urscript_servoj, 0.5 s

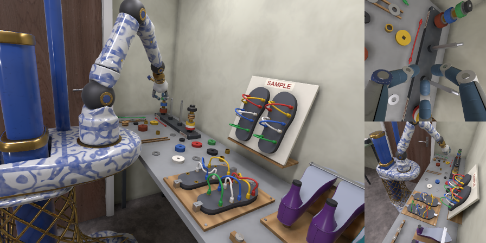R joints -20 20 19 115 35 8 9, 483 369 211, 39 52 -76, 92 -22 32, 22, tips 0 -19 146, 16 9 146, -16 9 146. Torso joints 536. Base. Camera -50 -770 451, 50 82 -29, 86 -50 9
servoj([-0.3464, 0.3552, 0.3342, 2.0048, 0.6181, 0.1478, 0.1609])
rq_move(216)
set_thumb([0.000, -0.019, 0.146])
set_index([0.016, 0.009, 0.146])
set_middle([-0.016, 0.009, 0.146])
set_torso([0.536])
set_base([0.000, 0.000, 0.0000])

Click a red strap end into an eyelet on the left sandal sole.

servoj([-0.8264, 0.6309, -0.0499, 1.5914, 0.5037, 0.2374, 0.4687])
set_thumb([0.000, -0.018, 0.146])
set_index([0.017, 0.010, 0.146])
set_middle([-0.017, 0.009, 0.147])
set_base([0.000, 0.000, 0.0001])
